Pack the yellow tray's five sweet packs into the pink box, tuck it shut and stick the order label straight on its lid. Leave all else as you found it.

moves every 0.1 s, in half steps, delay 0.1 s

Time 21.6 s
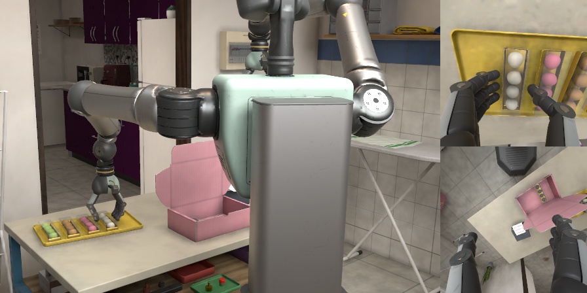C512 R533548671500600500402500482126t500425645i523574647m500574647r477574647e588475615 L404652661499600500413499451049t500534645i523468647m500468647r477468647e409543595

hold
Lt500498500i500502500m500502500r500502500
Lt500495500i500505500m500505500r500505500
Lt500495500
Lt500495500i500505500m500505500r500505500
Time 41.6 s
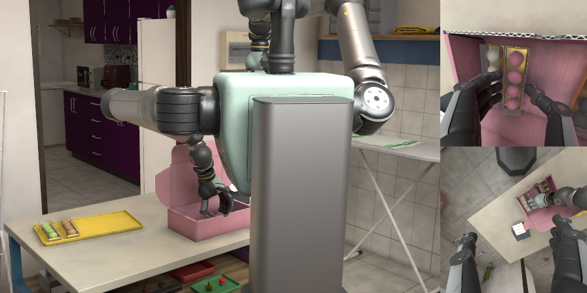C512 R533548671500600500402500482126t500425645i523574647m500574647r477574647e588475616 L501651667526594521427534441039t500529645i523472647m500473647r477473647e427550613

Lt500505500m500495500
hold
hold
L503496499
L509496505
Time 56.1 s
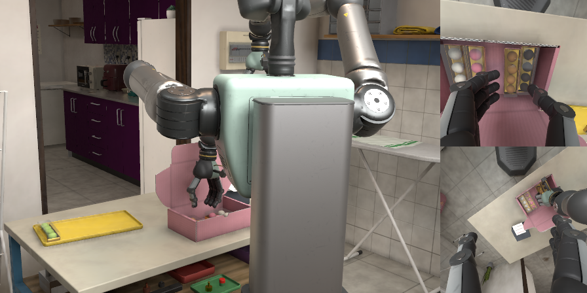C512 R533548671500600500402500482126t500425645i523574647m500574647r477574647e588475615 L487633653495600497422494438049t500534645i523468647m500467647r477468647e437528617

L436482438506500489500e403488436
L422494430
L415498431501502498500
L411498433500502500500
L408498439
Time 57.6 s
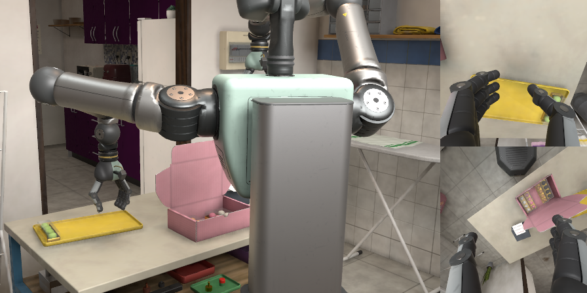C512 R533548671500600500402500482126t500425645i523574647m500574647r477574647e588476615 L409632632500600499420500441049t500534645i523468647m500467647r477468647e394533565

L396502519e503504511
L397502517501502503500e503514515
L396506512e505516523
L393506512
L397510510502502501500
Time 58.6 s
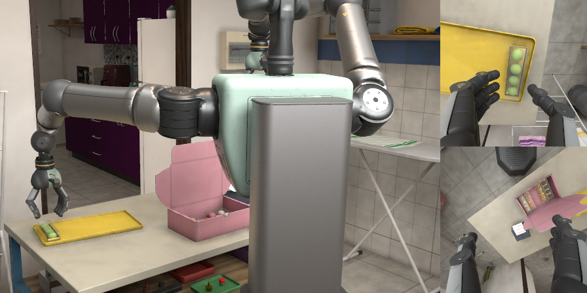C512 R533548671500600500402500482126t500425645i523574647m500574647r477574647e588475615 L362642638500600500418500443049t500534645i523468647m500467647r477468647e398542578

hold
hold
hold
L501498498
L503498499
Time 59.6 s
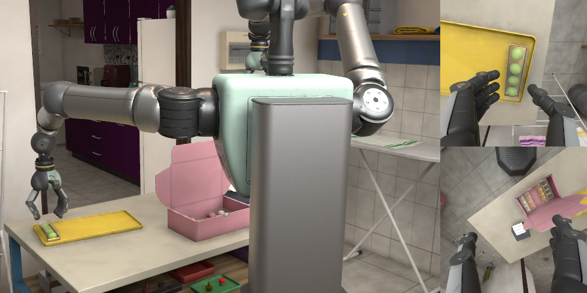C512 R533548671500600500402500482126t500425645i523574647m500574647r477574647e588475615 L363642638500600500417500444049t500534645i523468647m500467647r477468647e398543577

L504532493500506500500
L504534493500504500500
L503528495
L504520497
L503510499e507518508
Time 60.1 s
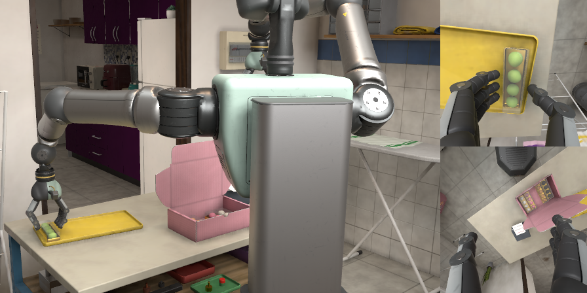C512 R533548671500600500402500482126t500425645i523574647m500574647r477574647e588475615 L363651637500600500415500447049t500534645i523468647m500467647r477468647e398547579

hold
hold
hold
L504496497t500497500i500502500m500502500r500502500
Lt500494500i500505500m500505500r500505500
Lm500505500r500505500
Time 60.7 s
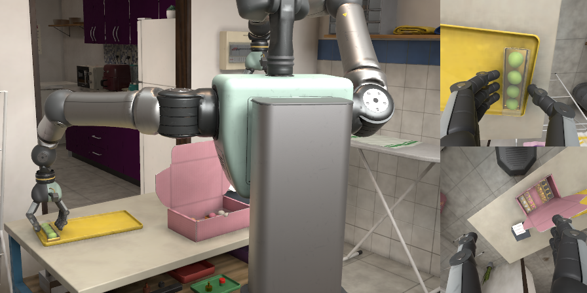C512 R533548671500600500402500482126t500425645i523574647m500574647r477574647e588475615 L363651637500600500415500447043t500531645i523470647m500470647r477470647e398548578

Lt500494500i500505500m500505500r500506500
Lt500494500i500505500m500505500r500506500
Lt500499500i500505500m500505500r500501500
Lt500496498i500501499m500501499r500501499
Lt500492498i500502499m500502499r500503499
L504494497t500491497
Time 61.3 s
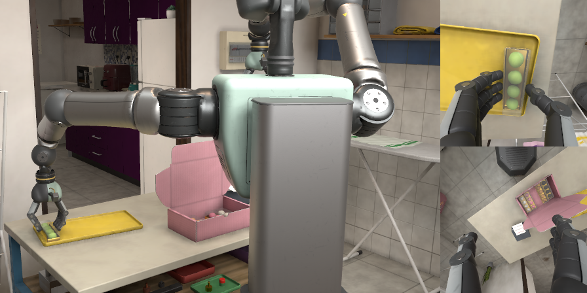C512 R533548671500600500402500482126t500425645i523574647m500574647r477574647e588475615 L363651637500600500415500447038t500528645i523473647m500473647r477473647e398548578

L504476497t500492498m500503499r500504499
L504452497i500503499
L509424496i500504499m500504499
L520406493
L553420486
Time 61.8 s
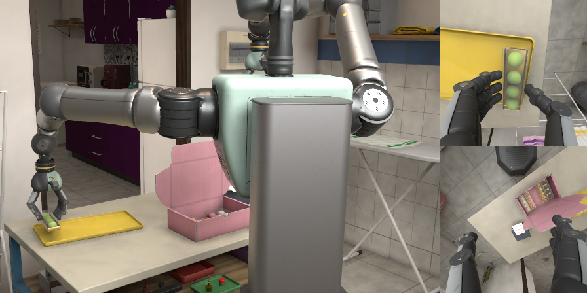C512 R533548671500600500402500482126t500425645i523574647m500574647r477574647e588475615 L366634636500600500415500447037t500528645i523473646m500473646r477473647e396541573

L584450475499498502500
L602474471
L607490472500496500500
L609498471e494500474
L609500471499498497500e497498485
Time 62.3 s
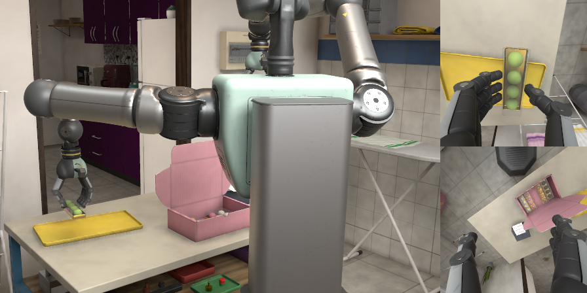C512 R533548671500600500402500482126t500425645i523574647m500574647r477574647e588476615 L391630630499600500416499445037t500528645i523473646m500473646r477473647e392539559

L611500472499498497500e498502492
L610498469
L610498469498498499500
L609498471500496500500
L610498473e510492533
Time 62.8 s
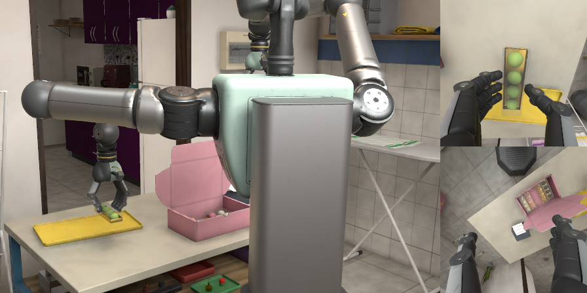C512 R533548671500600500402500482126t500425645i523574647m500574647r477574647e588475615 L420630623499600500418499443037t500528645i523473646m500473646r477473647e392540559

L611498481501498498500e515480547
L609498491499498497500e522472564
L611498501498496499500e528476582
L610498515e544482599
L608500527500498500500e552488601
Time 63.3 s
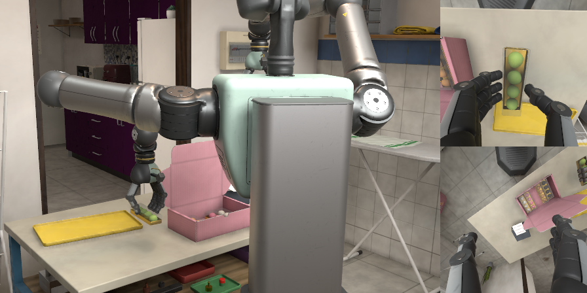C512 R533548671500600500402500482126t500425645i523574647m500574647r477574647e588475615 L453630623499600500419499441037t500528645i523473646m500473646r477473647e399534579

L602498542501496498500e565480599
L597498555e574472597
L591498563500498500500e580478591
L586498567500498500500e583492582
L583498570501496498500
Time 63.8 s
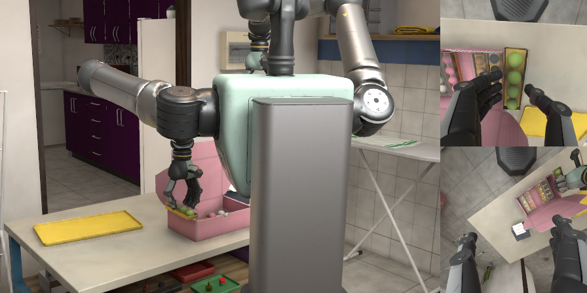C512 R533548671500600500402500482126t500425645i523574647m500574647r477574647e587476615 L478631641499600499421499439037t500528645i523473646m500473646r477473647e419529605

L582498572
L579500568
L573498563502498501500
L553498545
L536498526
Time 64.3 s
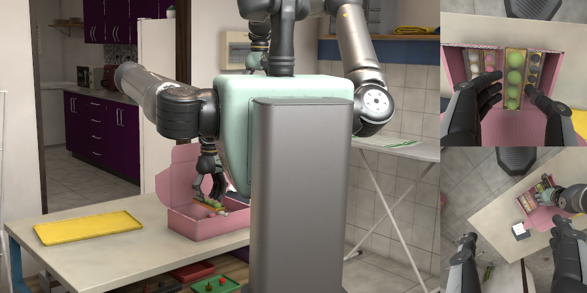C512 R534548671500600500402500482126t500425645i523574647m500574647r477574647e588476615 L496631657499600500422499437037t500528645i523473646m500473646r477473647e439531619

L515498510
hold
hold
hold
hold
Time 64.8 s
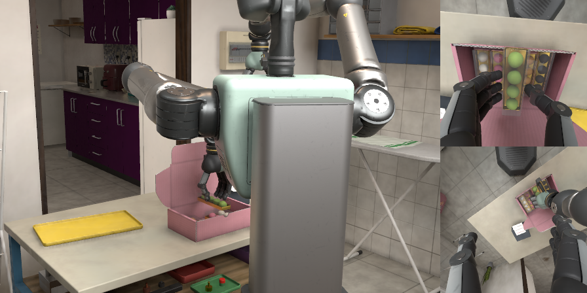C512 R533548671500600500402500482126t500425645i523574647m500574647r477574647e588476615 L497631658499600500422500437037t500528645i523473646m500473646r477473647e441531620

hold
hold
L499498497
hold
hold
hold
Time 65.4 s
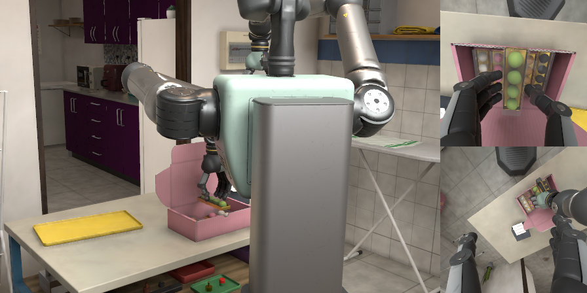C512 R533548671500600500402500482126t500425645i523574647m500574647r477574647e588476615 L497631658499600500422500437037t500528645i523473646m500473646r477473647e441531620

L495508509e505500503
L490518518
L491534516499498497500
L496548507
L497540501
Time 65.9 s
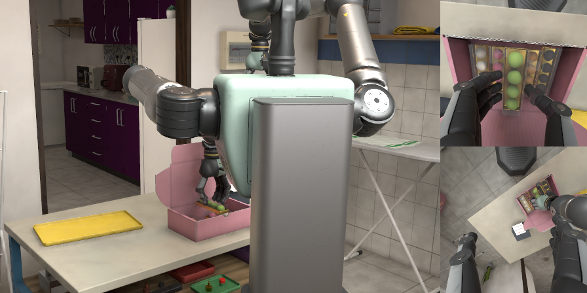C512 R533548671500600500402500482126t500425645i523574647m500574647r477574647e588475615 L495639661500600499423500437037t500528645i523473646m500473646r477473647e442535621

L501524498
L501512498
hold
hold
hold
L501510498502502501500
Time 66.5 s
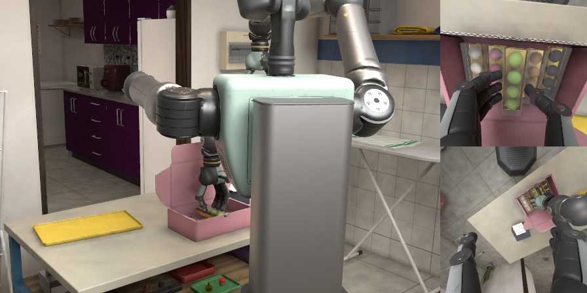C512 R533548671500600500402500482126t500425645i523574647m500574647r477574647e588475615 L495642662500600500423500437037t500528645i523473646m500473646r477473647e442538621

L499522497
L499526497
L501522498
L502512496
hold
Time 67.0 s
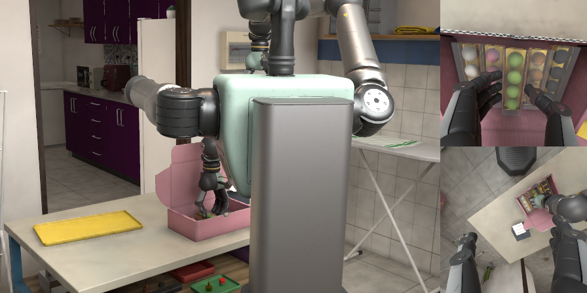C512 R533548671500600500402500482126t500425645i523574647m500574647r477574647e588475615 L495648662500600500422500437037t500528645i523473646m500473646r477473647e443542622

hold
hold
Lt500497500i500502500m500502500r500502500
Lt500499500i500501500m500501500r500501500
Lt500501500i500499500m500499500r500499500
hold
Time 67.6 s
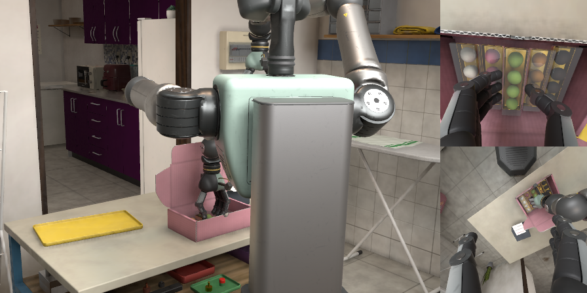C512 R533548671500600500402500482126t500425645i523574647m500574647r477574647e588475615 L495648662500600500422500437040t500529645i523472647m500472647r477472647e443542622

Lt500501500i500498500m500498500r500499500
Lr500498500
Lt500503500i500497500m500497500r500497500
Li500498500m500498500
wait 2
L501488498
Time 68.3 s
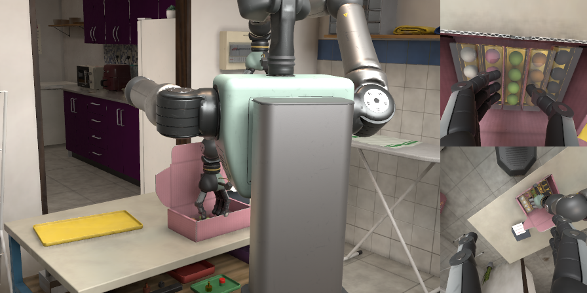C512 R533548671500600500402500482126t500425645i523574647m500574647r477574647e588475615 L495648662500600500422500437045t500532645i523469647m500469647r477469647e443541622

L501470498
L503448495e499468497
L507426488e498454495
L509410487e496446491
L508404489e504432489
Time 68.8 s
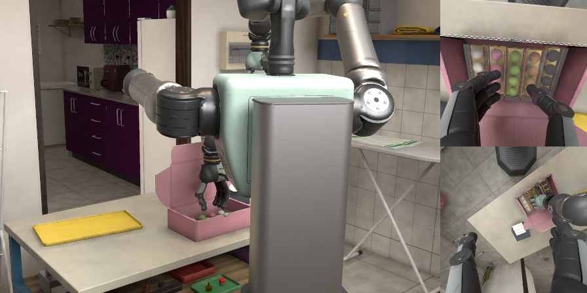C512 R533548671500600500402500482126t500425645i523574647m500574647r477574647e588475615 L496635660500600501422500437045t500532645i523469647m500469647r477469647e441531620

L504406493e508426486
L502412496e508438486
L502432496497498501500e506458489
L501454498e508470493
L501474498e507478495
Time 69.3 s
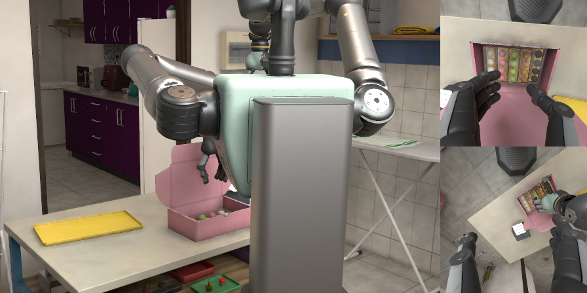C512 R533548671500600500402500482126t500425645i523574647m500574647r477574647e588475615 L497613659500600500423500437045t500532645i523469647m500469647r477469647e442516616

L501490498
hold
hold
L494516494503500499500t500503500i500497500m500497500r500497500
L487538491504500497500t500507500i500494500m500494500r500494500
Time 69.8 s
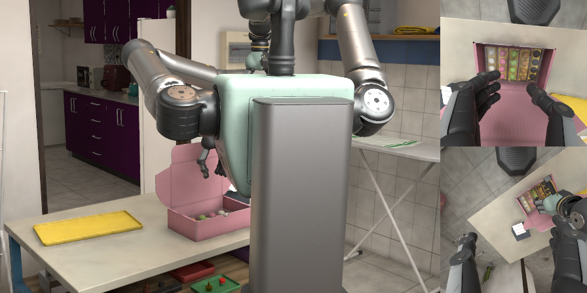C512 R533548671500600500402500482126t500425645i523574647m500574647r477574647e588475615 L497611659500600500423500437046t500532645i523469647m500469647r477469647e441515616

L476564485504500493500t500510500i500491500m500491500r500491500
L471582482507500492500t500511500i500489500m500489500r500489500
L471588482507500492500t500510500i500490500m500490500r500490500e461550492
L476586482506500494500
L484578487
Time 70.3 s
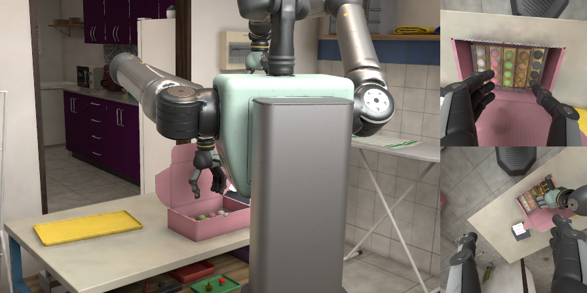C512 R533548671500600500402500482126t500425645i523574647m500574647r477574647e588476615 L489634655506600505423508437072t500545645i523455647m500455647r477455647e431528614

L495568493501500498500
L501550498
L501534498
L501522498
L501516498
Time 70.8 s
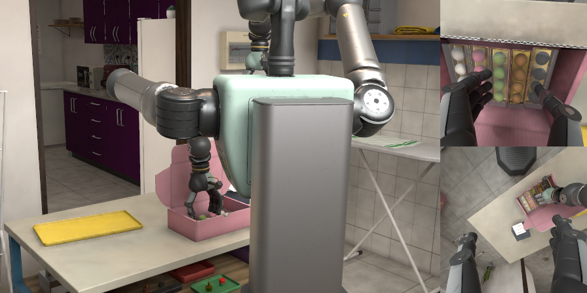C512 R533548671500600500402500482126t500425645i523574647m500574647r477574647e588476615 L488647655507600505423508437075t500547645i523454647m500454647r477454647e431537615

L501508498
Lt500501500
hold
hold
L499502497t500501500
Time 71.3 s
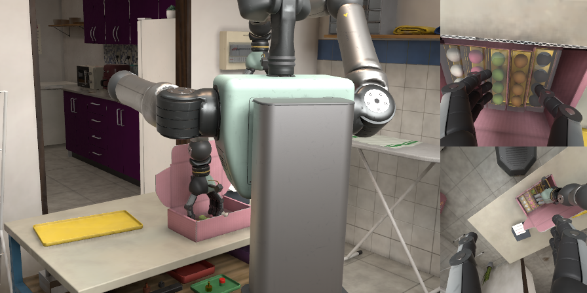C512 R533548671500600500402500482126t500425645i523574647m500574647r477574647e588476615 L488648655506600505423508437075t500547645i523454647m500454647r477454647e432537616

hold
L497500501
L496500503
L495500504
L495500504t500501500
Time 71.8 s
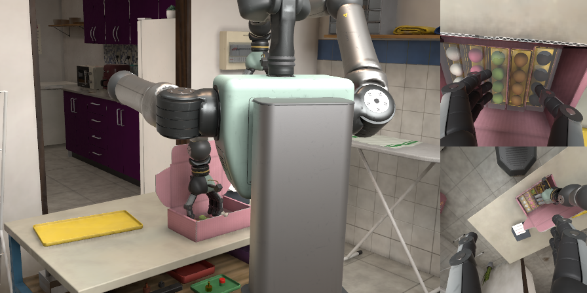C512 R533548671500600500402500482126t500425645i523574647m500574647r477574647e588476615 L488648656506600505423508437076t500548645i523454647m500454647r477454647e431537616

L496500503
L497498501503502499500t500501500
L498482499
L500462500e494476494
L504434497499500502500e505454496
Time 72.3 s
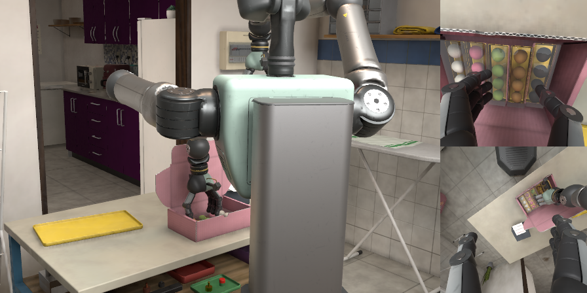C512 R533548671500600500402500482126t500425645i523574647m500574647r477574647e588475615 L487644656507600506423509437076t500548645i523454647m500454647r477454647e430535614

L508416493496500503500t500499500
L511406492495500504500
L513404493494500506500
L513410493494500506500
L510420494496500507500e523450496
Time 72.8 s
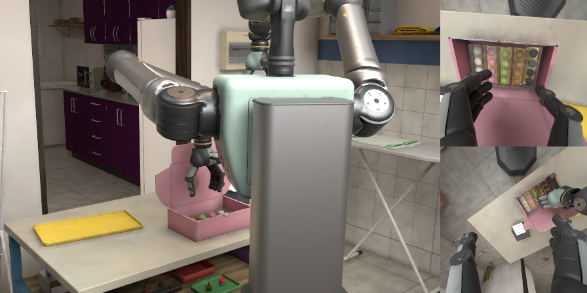C512 R533548671500600500402500482126t500425645i523574647m500574647r477574647e588476615 L489618655502600502422503437076t500548645i523454647m500454647r477454647e432520612

L507442495497498505500e520460497
L506464494
L502482496499500502500
hold
hold
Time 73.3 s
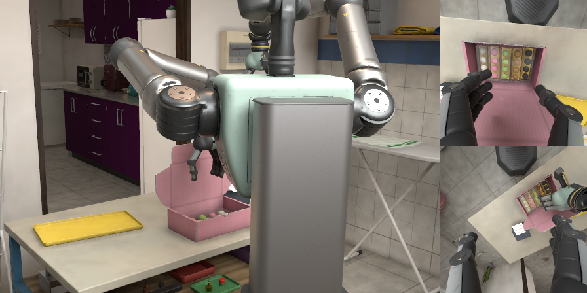C512 R533548671500600500402500482126t500425645i523574647m500574647r477574647e588475615 L490611654500600501422500437076t500548645i523454647m500454647r477454647e435514611

hold
L504516500t500502500i500498500m500498500r500498500
L507534504501500498500t500505500i500494500m500494500r500494500
L508546507t500509500i500491500m500491500r500491500
L508550507501500498500t500511500i500489500m500489500r500489500
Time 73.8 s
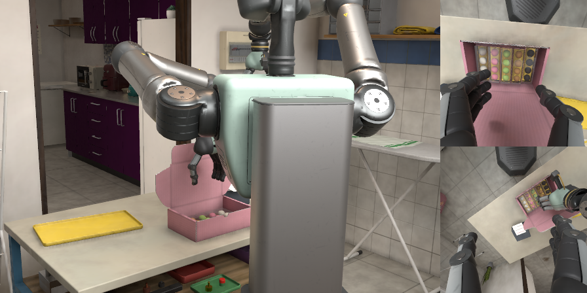C512 R533548671500600500402500482126t500425645i523574647m500574647r477574647e588475615 L491619656501600501423501437088t500553645i523447647m500448647r477447647e436518614

L508554507502500496500t500512500i500489500m500489500r500489500
L508552507t500512500i500489500m500489500r500489500
L509550505t500510500i500489499m500489499r500489499
L509550505501500498500t500513500i500489500m500489500r500489500e513528514
L505546503t500511500i500491500m500491500r500491500
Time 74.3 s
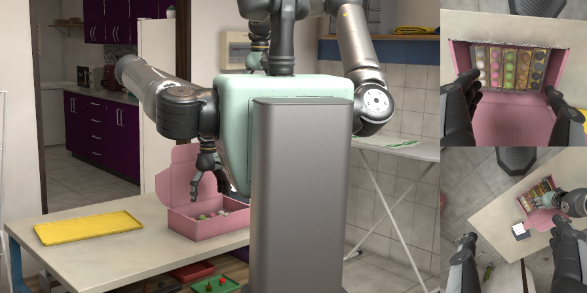C512 R533548671500600500402500482126t500425645i523574647m500574647r477574647e588475615 L493632658503600501423503437120t500568645i523431647m500431647r477431647e438527617

L504538502503500499500r500495500
L502536501
L503534499501500498500
L501532498
L501530498
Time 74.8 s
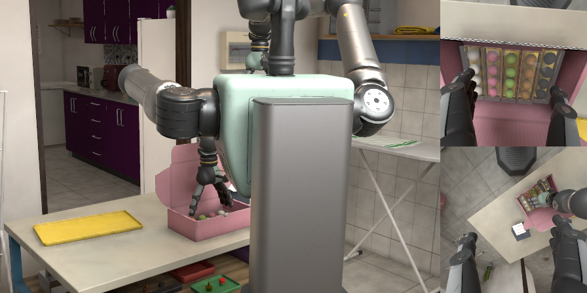C512 R533548671500600500402500482126t500425645i523574647m500574647r477574647e588475615 L494644659504600502423504437126t500576645i523426647m500426647r477426647e439534619

L501524498
L502518496
L502514496
L501512498
L498506499
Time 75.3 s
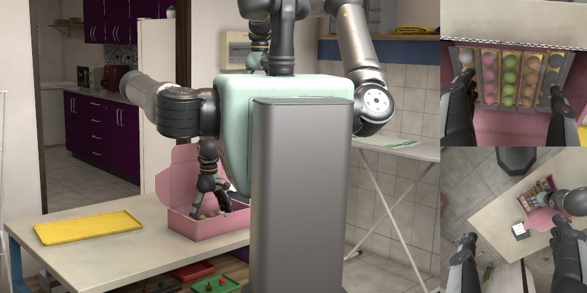C512 R533548671500600500402500482126t500425645i523574647m500574647r477574647e588475615 L494648659504600502423504437126t500576645i523426647m500426647r477426647e439538620

L497502501
L496500503
L496500503
L496500503t500499500
L498500504
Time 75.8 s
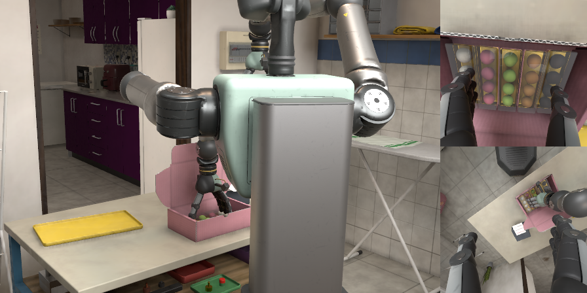C512 R533548671500600500402500482126t500425645i523574647m500574647r477574647e588475615 L493648660503600502423504437126t500576645i523426647m500426647r477426647e439538620

L499500502
hold
hold
L501476498t500496500i500503500m500503500r500503500e501480498
L501450498t500492500i500507500m500507500r500507500
L502426496t500490500i500509500m500509500r500509500
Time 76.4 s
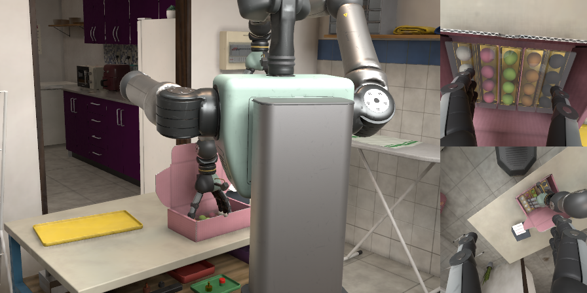C512 R533548671500600500402500482126t500425645i523574647m500574647r477574647e588475615 L492644660504600502423504437124t500572645i523430647m500430647r477430647e439534619

L504412493499500502500t500490500i500510500m500510500r500510500
L505404491498500504500t500491500i500510500m500510500r500510500
L506406489498500504500t500492499i500510499m500510499r500510499e508442489
L506412489498500504500t500494499i500510499m500510499r500510499
L507424492498500504500t500494500i500511500m500510500r500510500
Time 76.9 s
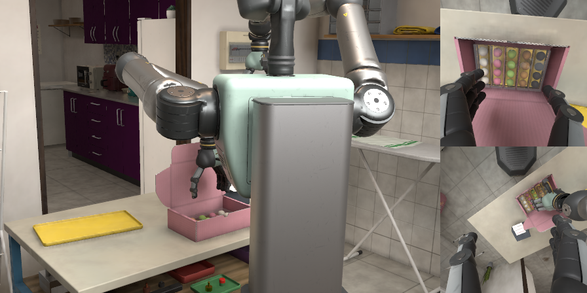C512 R533548671500600500402500482126t500425645i523574647m500574647r477574647e588475615 L493621658502600502423502437097t500560645i523445647m500445647r477445647e438519615

L504446493t500493500i500511500m500511500r500510500
L503468495499500502500t500492500i500511500m500511500r500511500
L502484496t500491500i500511500m500512500r500512500
Lt500490500i500511500m500511500r500512500
Lt500490500i500512500m500512500r500512500
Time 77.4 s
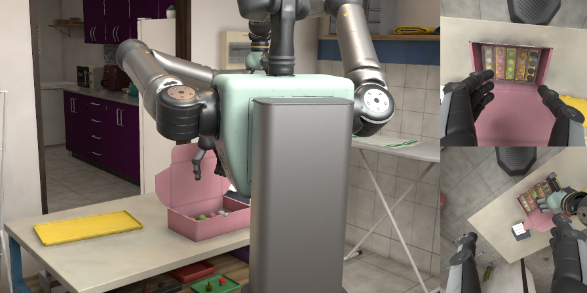C512 R533548671500600500402500482126t500425645i523574647m500574647r477574647e588475615 L494611657500600501423501437069t500549645i523463647m500463647r477463647e439515614

Lt500490500i500512500m500512500r500511500
Lt500491500i500512500m500512500r500511500
Lt500490500i500512500m500512500r500512500
Lt500489500i500505500m500505500r500505500
Lt500488500i500505500m500505500r500505500
